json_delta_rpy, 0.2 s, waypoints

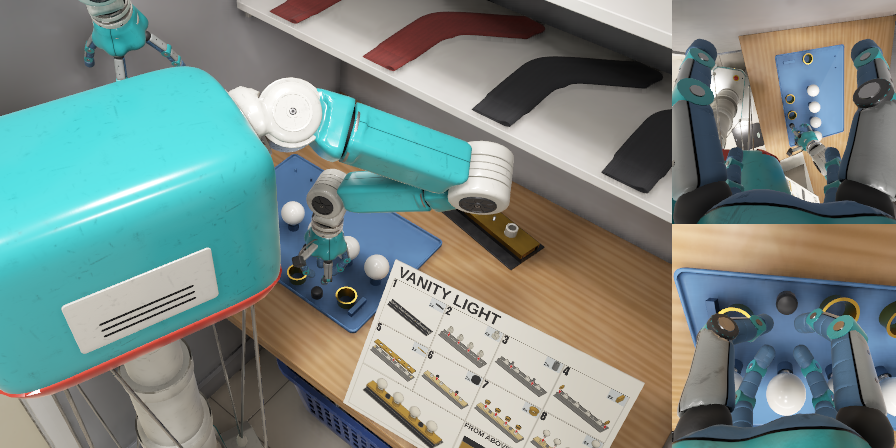R 55 -367 72, 0 7 -100, 94 -35 -3, 29, tips 0 -21 123, 21 0 123, 0 21 123, -21 0 123. L 271 -141 510, 32 -19 -93, 78 -50 37, 126, tips 0 73 123, 73 0 123, 0 -73 123, -73 0 123. Base. Camera -698 70 1157, 58 -36 -73, -51 -86 2

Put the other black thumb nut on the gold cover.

{"right": {"position": {"x": -1.1, "y": 7.3, "z": -18.0}, "rotation": {"roll": -0.5, "pitch": -0.6, "yaw": 0.0}, "thumb": {"thumb_x": 0.0, "thumb_y": 0.2, "thumb_z": 0.2}, "index": {"index_x": 0.3, "index_y": 0.0, "index_z": 0.1}, "middle": {"middle_x": 0.0, "middle_y": 0.3, "middle_z": 0.1}, "ring": {"ring_x": -0.3, "ring_y": 0.0, "ring_z": 0.1}}, "left": {"position": {"x": 0.2, "y": 0.0, "z": 0.0}, "rotation": {"roll": 0.0, "pitch": 0.1, "yaw": 0.0}}}
